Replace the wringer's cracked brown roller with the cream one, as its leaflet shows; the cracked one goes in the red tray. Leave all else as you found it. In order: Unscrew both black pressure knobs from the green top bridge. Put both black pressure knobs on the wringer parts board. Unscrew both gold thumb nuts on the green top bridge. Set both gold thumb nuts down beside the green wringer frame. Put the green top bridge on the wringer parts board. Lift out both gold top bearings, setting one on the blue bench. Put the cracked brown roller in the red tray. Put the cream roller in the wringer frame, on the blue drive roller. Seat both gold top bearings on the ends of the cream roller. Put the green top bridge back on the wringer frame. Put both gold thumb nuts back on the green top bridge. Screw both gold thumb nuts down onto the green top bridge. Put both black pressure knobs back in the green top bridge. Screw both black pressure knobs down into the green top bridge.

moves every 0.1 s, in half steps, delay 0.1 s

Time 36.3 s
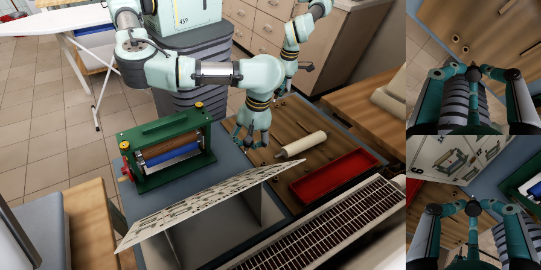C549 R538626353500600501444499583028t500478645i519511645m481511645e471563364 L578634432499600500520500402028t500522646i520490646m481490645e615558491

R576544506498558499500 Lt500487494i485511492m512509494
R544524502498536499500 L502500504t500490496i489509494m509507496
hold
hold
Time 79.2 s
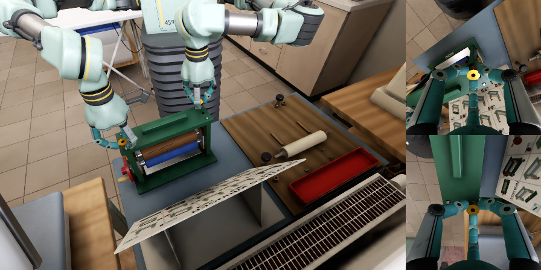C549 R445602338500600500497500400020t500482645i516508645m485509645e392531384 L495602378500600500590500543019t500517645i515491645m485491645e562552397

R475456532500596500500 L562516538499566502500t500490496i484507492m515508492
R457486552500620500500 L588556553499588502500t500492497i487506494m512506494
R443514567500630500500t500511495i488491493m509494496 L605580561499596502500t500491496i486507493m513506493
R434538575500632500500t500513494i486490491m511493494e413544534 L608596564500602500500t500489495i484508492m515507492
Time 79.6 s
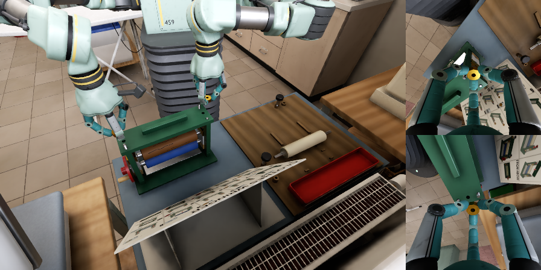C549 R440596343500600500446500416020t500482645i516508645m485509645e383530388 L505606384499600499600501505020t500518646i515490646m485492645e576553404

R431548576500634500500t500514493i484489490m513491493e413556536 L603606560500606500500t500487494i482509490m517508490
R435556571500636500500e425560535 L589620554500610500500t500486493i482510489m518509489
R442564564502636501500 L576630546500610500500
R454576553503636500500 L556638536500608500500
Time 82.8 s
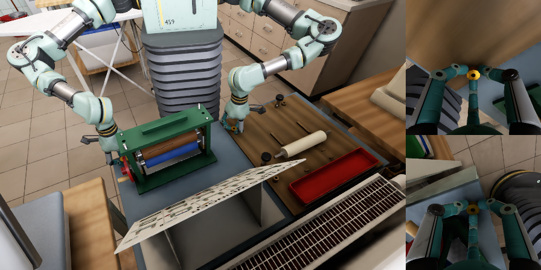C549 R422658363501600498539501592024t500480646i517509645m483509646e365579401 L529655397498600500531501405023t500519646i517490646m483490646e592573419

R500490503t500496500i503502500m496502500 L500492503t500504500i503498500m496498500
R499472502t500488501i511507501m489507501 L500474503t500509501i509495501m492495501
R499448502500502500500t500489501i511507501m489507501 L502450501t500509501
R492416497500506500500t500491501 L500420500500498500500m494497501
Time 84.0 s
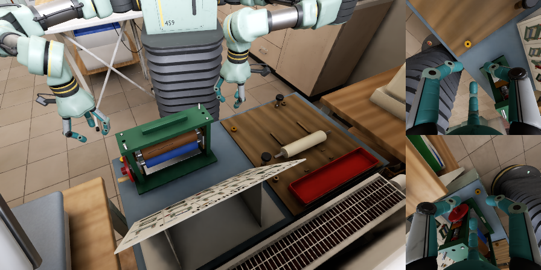C549 R412608357500600499556500583054t500465647i530518647m470517647e357552403 L519609391499600500538500408046t500531646i527484647m473485647e586544411

R479412491502510501500 L384424428500492500500
R488448496502506501500 L375448423500492500500
L370464419
L370472416498494499500
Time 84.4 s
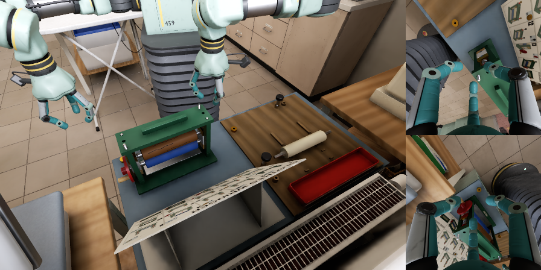C549 R409597356500600500560500580054t500465647i530518647m470517647e357546403 L498598377499600501542501409046t500531646i527484647m473485647e565537400

L370476416498494499500
L376478421498494499500
L387484427497494500500
L416500445
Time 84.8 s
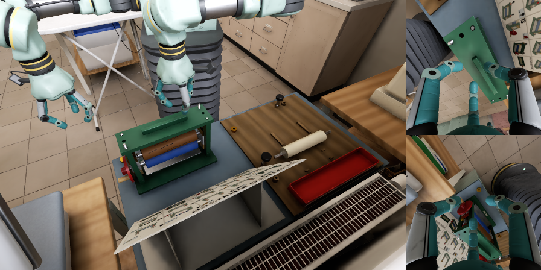C549 R409597356500600500560500580054t500465647i530518647m470517647e357546403 L476595363500600501545501411046t500531646i527484647m473485647e540535393

L447516464497496500500
L476520482
L492512494
hold
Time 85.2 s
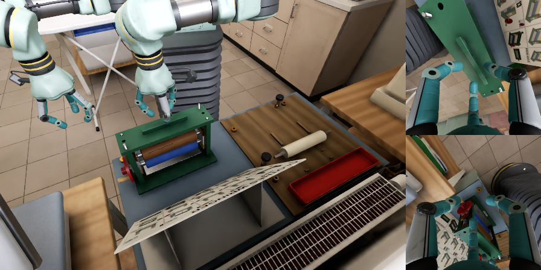C549 R409597356500600500560500580054t500465647i530518647m470517647e357546403 L469597358500600501547500412046t500531646i527484647m473485647e531536392

hold
hold
hold
hold
hold
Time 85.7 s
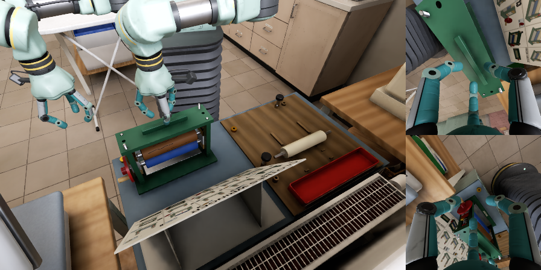C549 R409597356500600500560500580054t500465647i530518647m470517647e357546403 L469598358500600500547500412046t500531646i527484647m473485647e531537392

L505496504
hold
hold
hold
L502512504
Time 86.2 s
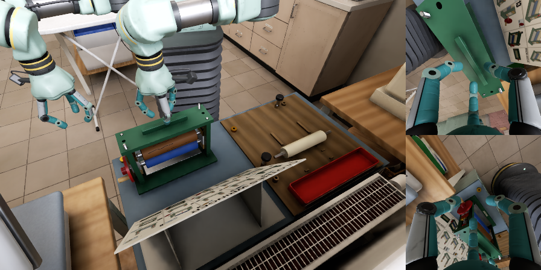C549 R409597356500600500560500580054t500465647i530518647m470517647e357546403 L469597358500600500547500412046t500531646i527484647m473485647e531537392

L501528506499502502500
L502538507
L501538506
L502532504500502500500
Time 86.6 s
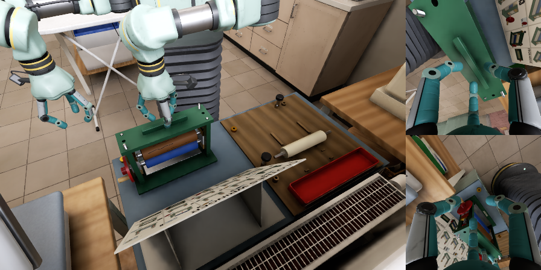C549 R409597356500600500560500580054t500465647i530518647m470517647e357546403 L469603359500600500546500411046t500531646i527484647m473485647e532540392

L502524504
L502514504
hold
hold
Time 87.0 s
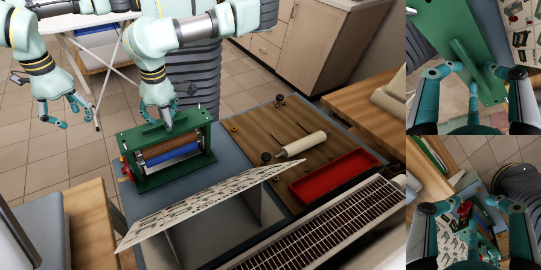C549 R409597356500600500560500580054t500465647i530518647m470517647e357546403 L469607359500600500546500411046t500531646i527484647m473485647e532542392

hold
Lt500496500i496502500m504502500
Lt500488500i489506500m511506500
Lt500488500i489506500
Lt500488500i489506500m511506500
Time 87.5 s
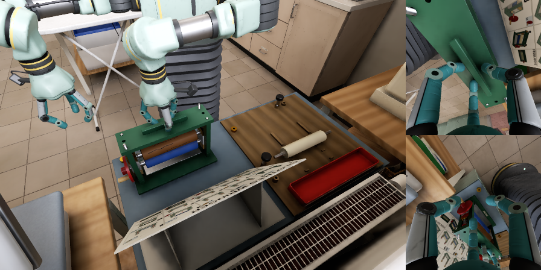C549 R409597356500600500560500580054t500465647i530518647m470517647e357546403 L469607359500600500546500411027t500521647i519489647m481489647e532542392

Lt500492497i489506495m511506495
Lt500482490i477514484m524514484
Lt500472481i468520472m532520472
L502492501t500470479i473520475m527521474
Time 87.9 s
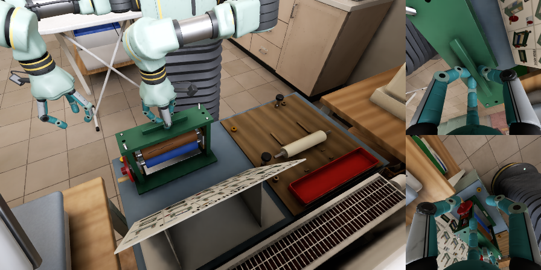C549 R409597356500600500560500580054t500465647i530518647m470517647e357546403 L469607359500600500546500411008t500516645i506492642m494492642e532543392

L502486501t500469479i477521478m523521478
L502470501t500469479
L502452504m522522478
L502438504t500469478i478522478
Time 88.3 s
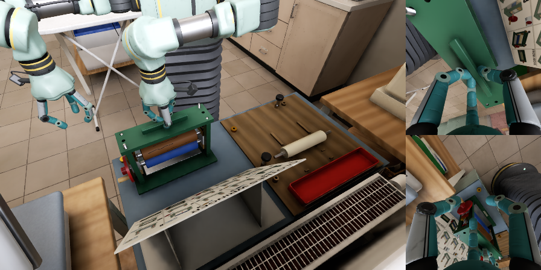C549 R409597355500600500560500580054t500465647i530518647m470517647e357546403 L469604359500600500546500411007t500516645i505492642m495492642e532541392

L506430505
L520432510i479523478m521523477
L541440516
L579462531
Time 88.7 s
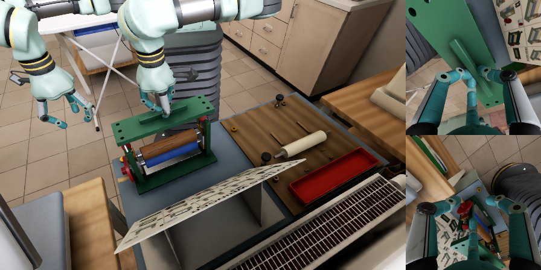C549 R408597356500600500560500580054t500465647i530518647m470517647e357546403 L472594360500600500546500411007t500516645i505492642m494492642e535534393

L615484541i481523479m520523478
L640500551
L651504554
L651506557i482523480m519524479
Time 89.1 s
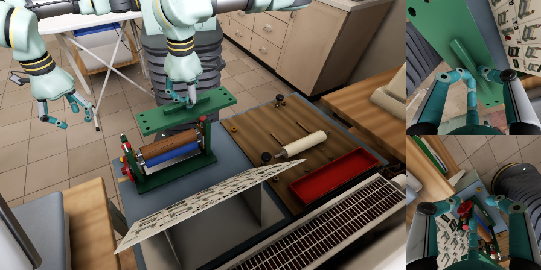C549 R409597356500600500560500580054t500465647i530518647m470517647e357546403 L493593367500600499546500411007t500516645i505493642m494493642e557533398

L649504555
L649506555
L651504554t500468477i483524481m518524480
L652506555
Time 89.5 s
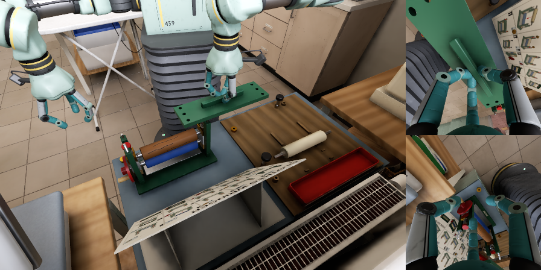C549 R409597356500600500560500580054t500465647i530518647m470517647e357546404 L518595376500600500546500411007t500516645i505493642m494493642e581534409

L652506555i484524482m517525481
L652506555
L651510554
L648518554500502500500t500469480i474519473m527519473
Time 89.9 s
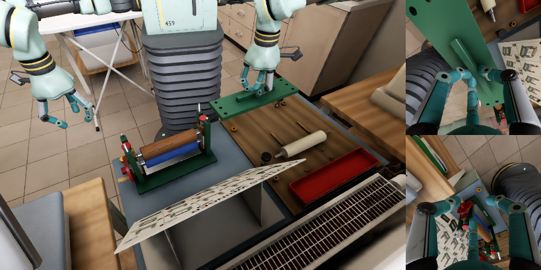C549 R409597356500600500560500580054t500465647i530518647m470517647e357546403 L545597384499600500546500411007t500517646i506494643m494494643e601536428

L645528555
L639544553
L632562549
L618584544
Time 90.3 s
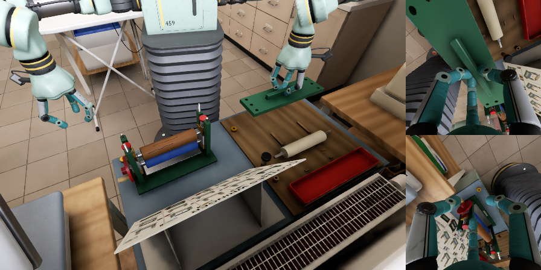C549 R409597356500600500560500580054t500465647i530518647m470517647e357546403 L569605393499600500545500411007t500517645i505493642m495493643e613542448

L603602537
L582620531
L563632524
L542634518
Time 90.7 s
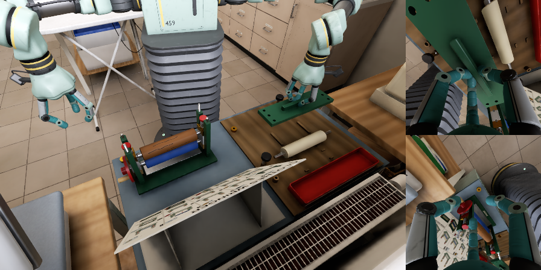C549 R409597356500600500560500580054t500465647i530518647m470517647e357546403 L585626398499600500545500411007t500517645i505493642m495493643e618552459

L526626512
L511602509
L502576504e491526475
L499548502498500499500
